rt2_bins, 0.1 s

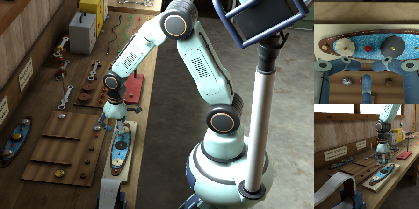R 351 -146 50, -1 0 -100, 63 78 0, 23, tips 0 -20 133, 17 9 133, -16 10 133. Base. Camera 379 1095 1090, -12 -80 -59, -99 9 8

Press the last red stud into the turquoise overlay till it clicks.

0 142 123 127 128 128 128 213 128 128 128 128 128 128 128 128 128 128 128 128
